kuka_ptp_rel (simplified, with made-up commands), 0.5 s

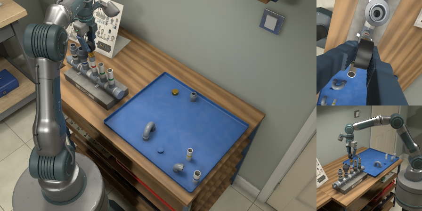R joints -35 26 81 0 72 118, 511 336 275, 0 0 -100, 99 11 0, 21. Torso joints 96. Base. Camera -138 -607 1209, 48 40 -78, 65 -76 1

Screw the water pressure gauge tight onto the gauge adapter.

PTP_REL {A1 0.44, A2 -0.86, A3 1.40, A4 0.14, A5 -0.76, A6 35.80}
GRIP(11.7)
